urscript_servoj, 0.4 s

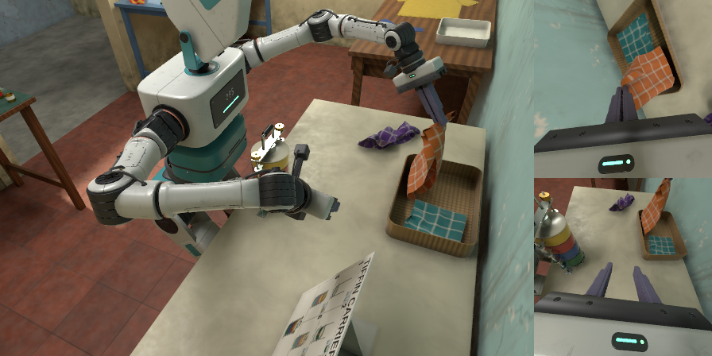R joints 124 63 -118 88 -36 70 -63, 506 -237 228, 14 69 -71, 98 -20 0, 49. L joints 111 26 -102 61 98 -59 -76, 727 146 255, 59 -23 -77, -72 30 -63, 3. Torso joints 286. Base. Camera 661 -837 855, -33 67 -66, 92 39 -6
servoj([2.1644, 1.0991, -2.0636, 1.5390, -0.6326, 1.2132, -1.0960]) # right
rq_move(157) # right
servoj([1.9408, 0.4481, -1.7731, 1.0601, 1.7161, -1.0348, -1.3251]) # left
rq_move(249) # left
set_torso([0.286])
set_base([0.000, 0.000, 0.0000])

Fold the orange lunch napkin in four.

servoj([2.1651, 1.0983, -2.0633, 1.5379, -0.6322, 1.2144, -1.0954]) # right
servoj([1.9109, 0.4526, -1.8824, 1.1444, 1.5570, -0.8288, -1.0747]) # left
rq_move(255) # left
set_base([0.000, 0.000, -0.0003])
